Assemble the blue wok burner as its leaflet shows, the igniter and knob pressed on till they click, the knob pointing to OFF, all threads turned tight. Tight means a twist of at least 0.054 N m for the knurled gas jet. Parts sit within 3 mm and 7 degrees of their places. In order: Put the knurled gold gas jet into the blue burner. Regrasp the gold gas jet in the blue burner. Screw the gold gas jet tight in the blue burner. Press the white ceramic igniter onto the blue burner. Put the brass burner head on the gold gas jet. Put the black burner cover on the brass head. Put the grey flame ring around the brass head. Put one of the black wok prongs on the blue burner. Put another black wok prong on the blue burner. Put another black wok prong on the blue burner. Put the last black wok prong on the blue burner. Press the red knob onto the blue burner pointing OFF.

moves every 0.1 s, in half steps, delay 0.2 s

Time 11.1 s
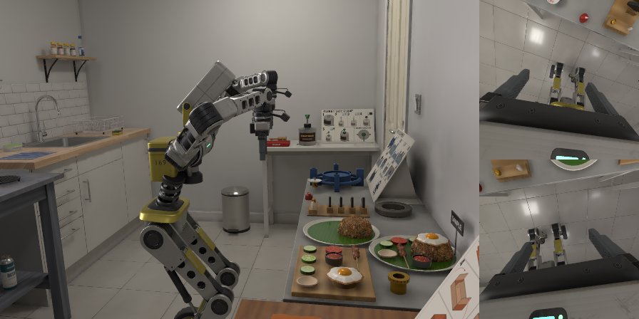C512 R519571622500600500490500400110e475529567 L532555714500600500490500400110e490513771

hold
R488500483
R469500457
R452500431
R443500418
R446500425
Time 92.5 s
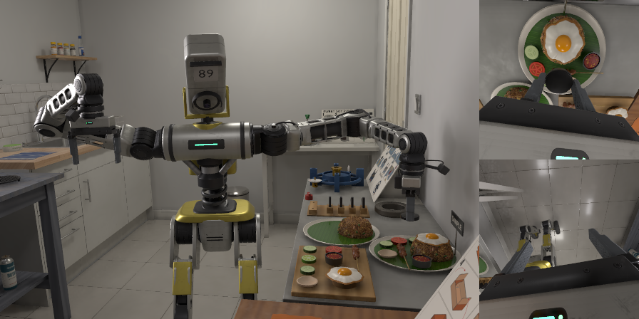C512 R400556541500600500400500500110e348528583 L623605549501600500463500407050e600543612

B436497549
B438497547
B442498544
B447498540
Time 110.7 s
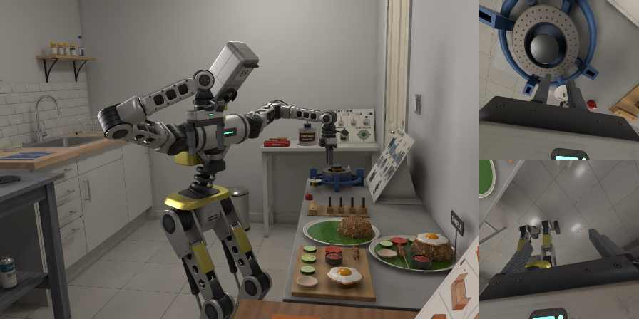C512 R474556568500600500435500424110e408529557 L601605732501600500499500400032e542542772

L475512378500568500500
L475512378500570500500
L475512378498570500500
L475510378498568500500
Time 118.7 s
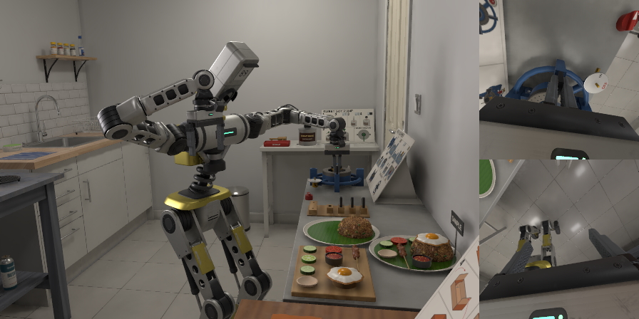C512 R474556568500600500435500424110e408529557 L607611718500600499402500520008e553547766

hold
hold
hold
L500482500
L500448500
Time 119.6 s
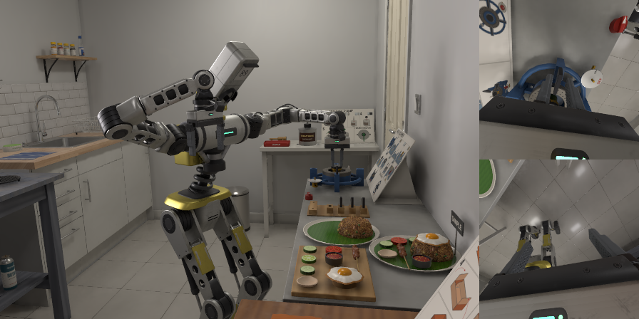C512 R474556568500600500435500424110e408529557 L607602717501600499402501519026e554547766

L479512382
L479518380
L479520380
L479518380
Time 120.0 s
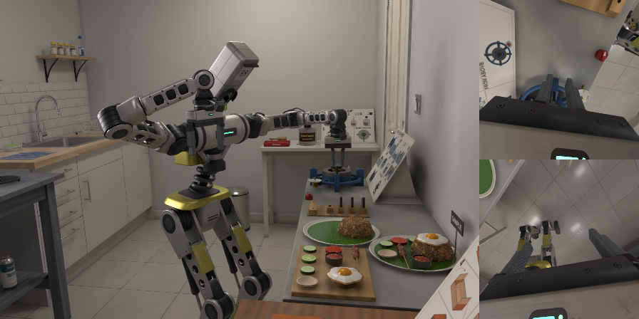C512 R474556568500600500435500424110e408529557 L603600695500600500402500520026e565553756

L479518382e548530404
L481518381e541520399
L479518384
L480520390
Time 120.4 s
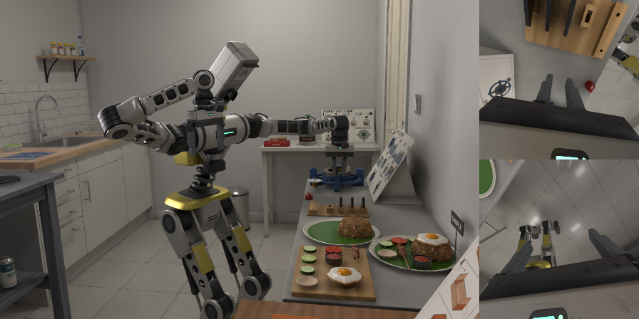C512 R474556568500600500435500424110e408528557 L599604668500600500402500519026e577561736

L484530411
L490544441
L495556470
L499560488
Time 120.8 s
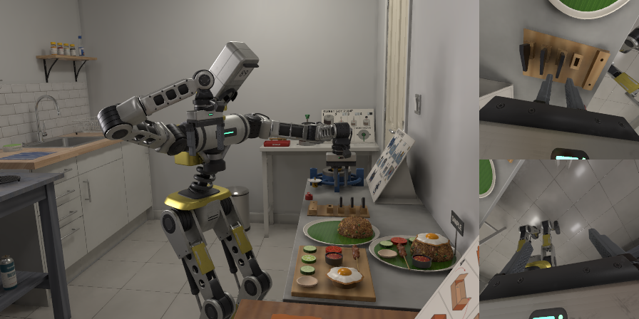C512 R474556568500600500435500424110e408529557 L595608647500600500402500520026e583566715

L500552498
L500536500
L500522500
L500512500
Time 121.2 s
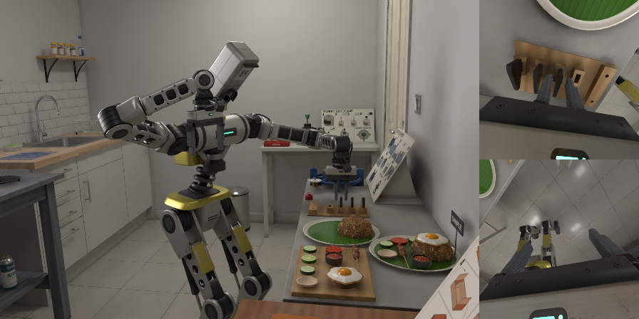C512 R474556568500600500435500424110e408529557 L594620641500600500402500519026e582571712

hold
L500502500
hold
hold
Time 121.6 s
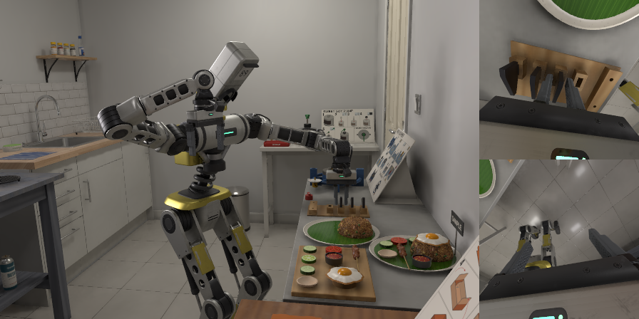C512 R474556568500600500435500424110e408529557 L594624641500600500402500520026e582572712

hold
L500500500500500500475
hold
hold
hold
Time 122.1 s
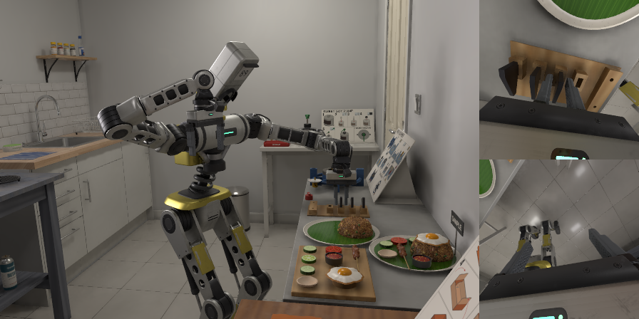C512 R474556568500600500435500424110e408529557 L594625641500600500402500520024e582572712

L500482500
L500454500
L505432511500494500500
L516428534500484500500
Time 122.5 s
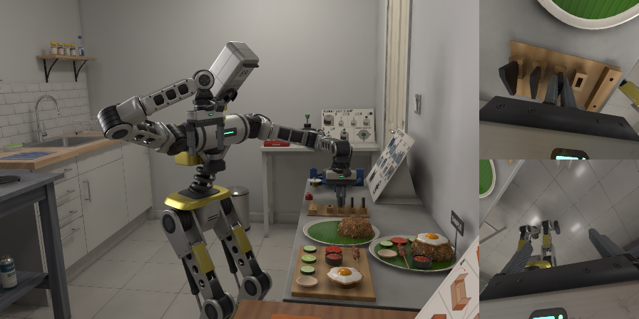C512 R474556568500600500435500424110e408529557 L594624641500600500402500520008e582572712

L529438561500472500500
L542456588500462500500
L549474603500454500500e485474582
L550486609500450502500e477472587
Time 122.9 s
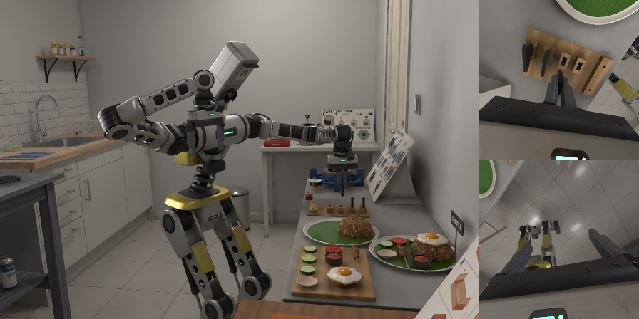C512 R474556568500600500435500424110e408529557 L597609648501600499400501508008e582566718

L550490611500450502500
L552490611502450500500
L552490611502450500500
L552490609500450500500
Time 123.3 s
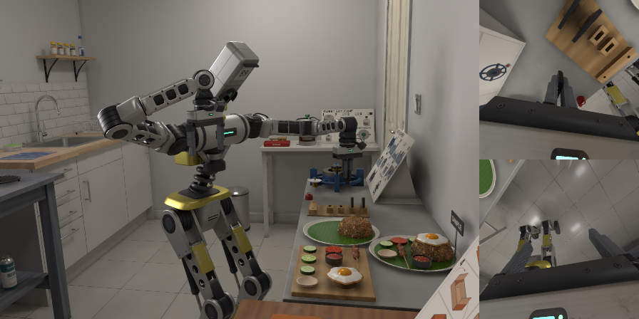C512 R474556568500600500435500424110e408529557 L608605672500600499404500471008e577561737

L552490609500450500500
L552490611500450500500
L552490611502450498500
L550490611502450498500
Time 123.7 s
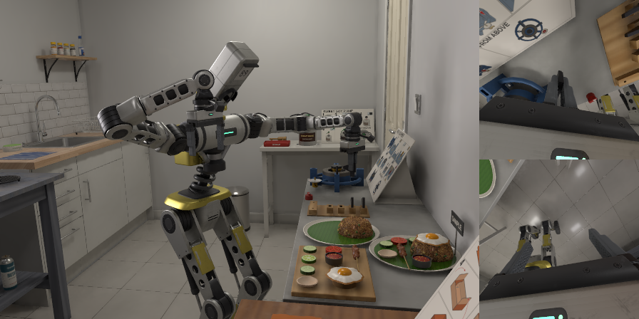C512 R474556568500600500435500424110e408529557 L620603696500600499422500437008e571557749

L550492609500450500500
L552492609500450500500
L547494598502456500500
L537500578502464500500
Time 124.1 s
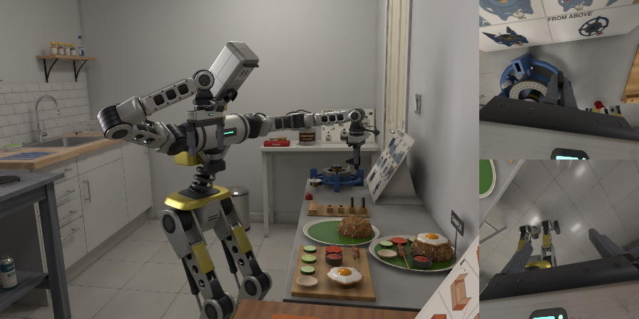C512 R474556568500600500435500424110e408529557 L631601721500600499452499413008e567554754

L524508552502476500500
L513514525500488498500
L507512509500496498500
L502508504502498500500
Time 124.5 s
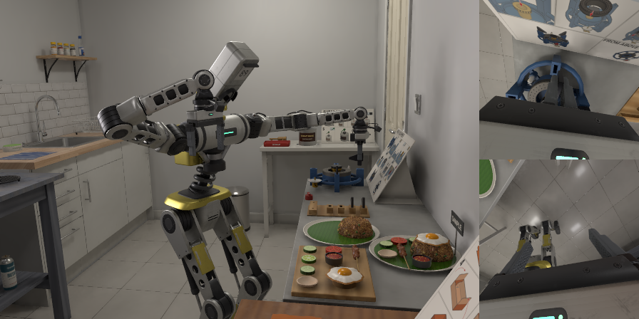C512 R474556568500600500435500424110e408529557 L639601738500600500478500403008e568555752

hold
L500502498
hold
hold
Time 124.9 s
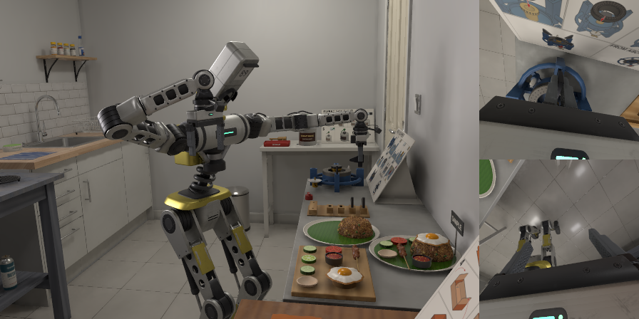C512 R474556568500600500435500424110e408529557 L640603740500600500480500402008e569555752

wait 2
L500502500
L502504500498500498500
L500508500
L500508500
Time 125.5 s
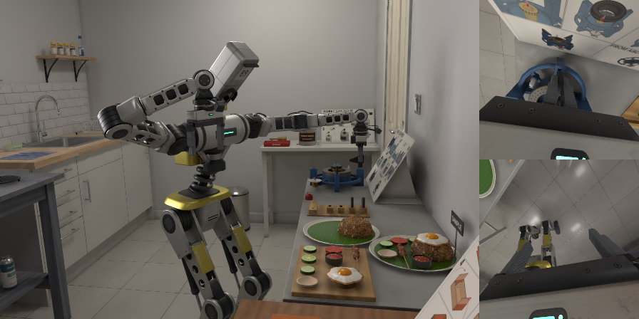C512 R474556568500600500435500424110e408529557 L640604739501600500480500402008e569555752

L500508500
L500510498
L500510500
L500510500
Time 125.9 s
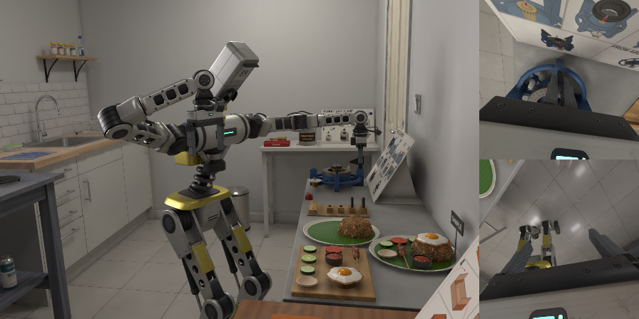C512 R474556568500600500435500424110e408529557 L640606740501600499480500402008e568555752

L500510500
L500508500
L500508500
L502508500
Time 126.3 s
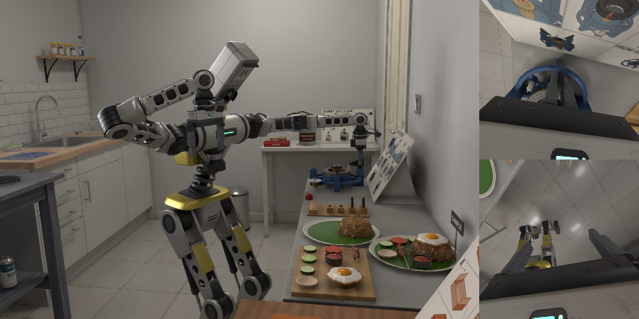C512 R474556568500600500435500424110e408529557 L640608740501600499480500402008e568556752

L502510500
L500510498
L500510498
L502506500
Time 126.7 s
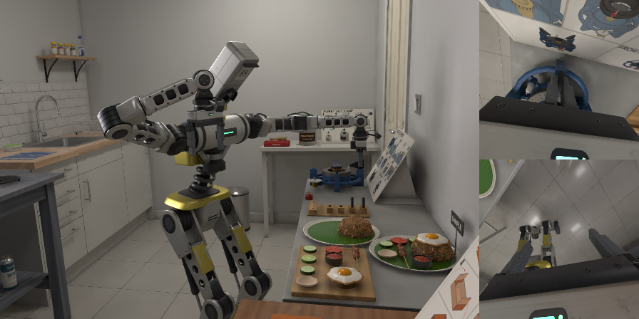C512 R474556568500600500435500424110e408529557 L640610740501600499480500402008e568556752

hold
hold
L502500500
hold
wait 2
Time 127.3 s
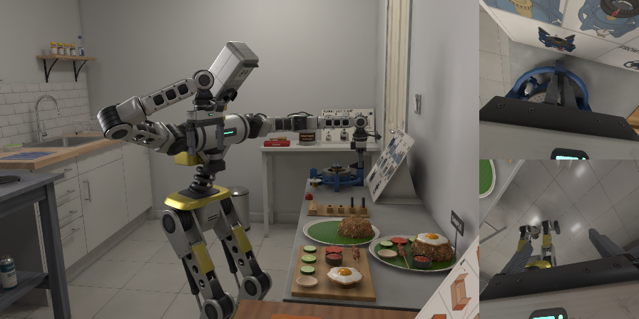C512 R474556568500600500435500424110e408529557 L640611739501600499480500402008e568556752

L500500500500500500500
hold
hold
hold
L500500500500500500518
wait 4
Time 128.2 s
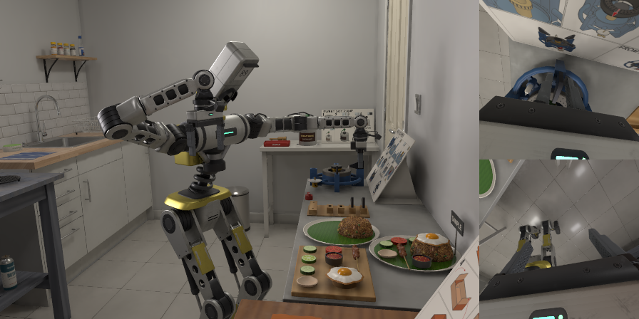C512 R474556568500600500435500424110e408529557 L640611739501600499480500402026e568556752

L500480500
L500450500
L494438483500492500500
L483448452500480500500
L471470423500466500500
